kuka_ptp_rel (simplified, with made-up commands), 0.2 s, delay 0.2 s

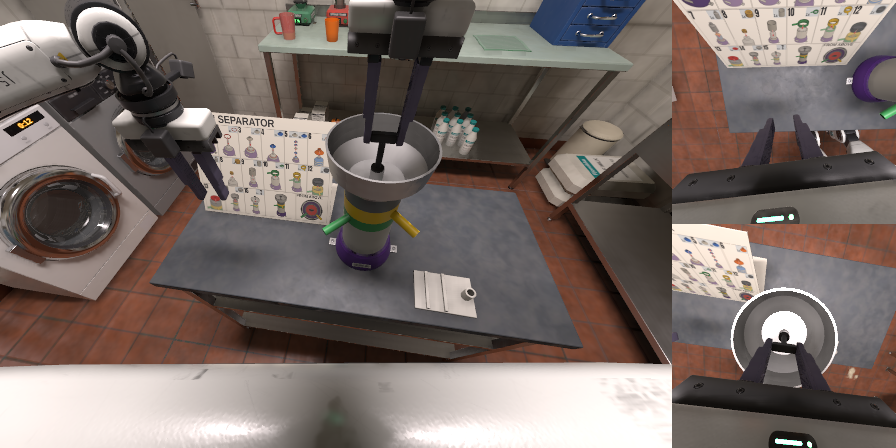R joints 123 19 -106 81 -60 91 -114, 481 -82 371, 1 0 -100, -14 -99 0, 43. L joints 93 51 -85 101 -87 97 -132, 466 256 249, 1 0 -100, -3 -100 0, 35. Torso joints 350. Base. Camera 141 0 589, 58 0 -81, 0 -100 0

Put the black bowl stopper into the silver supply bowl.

R: PTP_REL {A1 0.43, A2 -0.23, A3 0.34, A4 -0.66, A5 0.39, A6 0.89, A7 -0.17}
R: GRIP(33.2)
L: PTP_REL {A1 0.04, A2 0.09, A3 0.03, A4 0.18, A5 0.02, A6 0.02, A7 0.09}
